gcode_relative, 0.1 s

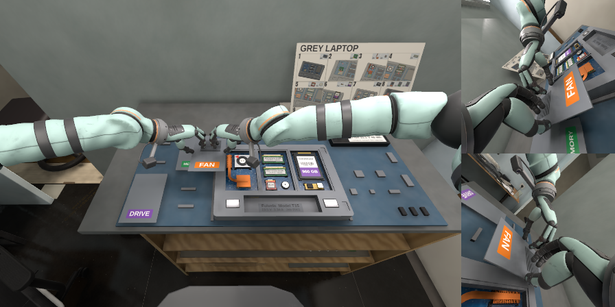R 519 28 96, 19 22 -96, 47 84 28, 21, tips 13 23 105, 20 56 105, 5 56 105. L 520 100 93, 18 -25 -95, -47 83 -30, 21, tips 12 -22 104, 20 -56 105, 5 -55 105. Base. Head 0 43. Camera 141 1 524, 64 0 -77, 0 -100 0

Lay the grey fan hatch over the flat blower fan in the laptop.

T1 G91 G1 X-7.0 Y-21.9 Z0.4 A-0.3 B-0.3 C-0.1 S5.9
T2 G91 G1 X-7.1 Y-21.9 Z-0.2 A0.0 B-0.4 C0.1 S5.6
